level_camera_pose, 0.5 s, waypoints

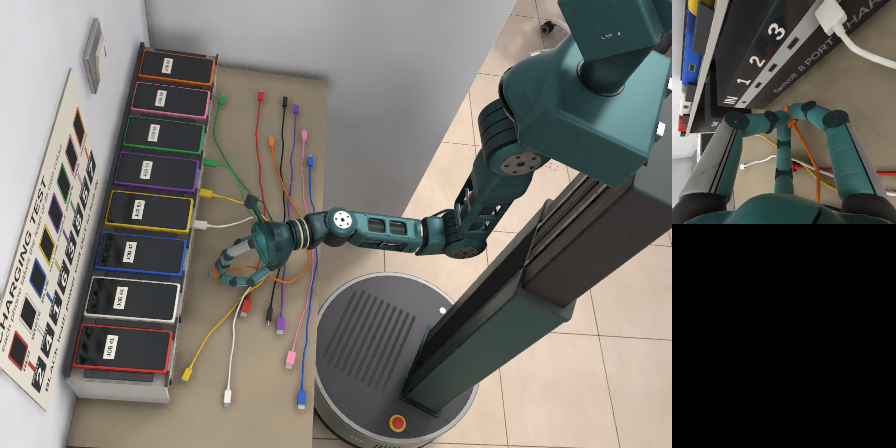R -29 1181 524, -79 54 -29, 50 84 18, 6, tips 0 -2 146, 13 8 152, -13 8 152. Base. Camera 1228, 15 87 47, 99 -17 0
R493795381421554471550584518006t500500500i500500500m500500500 B500500500

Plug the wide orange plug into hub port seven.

R494782389413547484546588509000t500501500i483489490m518490490
